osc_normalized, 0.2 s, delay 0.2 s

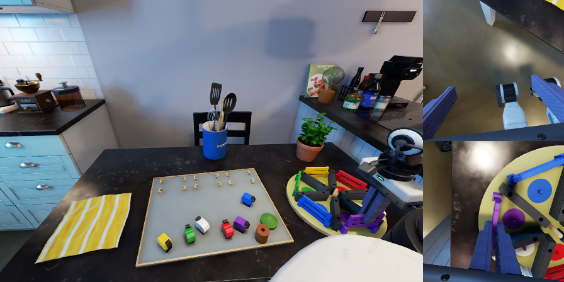R 70 -599 85, -6 -6 -100, 77 -64 0, 6. L 396 194 200, 0 0 -100, 0 -100 0, 128. Base. Head -42 31. Camera 137 -60 524, 64 -57 -51, -67 -74 0

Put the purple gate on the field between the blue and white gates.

[-0.007, -0.007, -0.047, 0.039, -0.035, -0.014, 0.99, 0.000, 0.000, 0.000, 0.000, 0.000, 0.000, -1.00, 0.000, 0.000, 0.000, 0.000, 0.000]
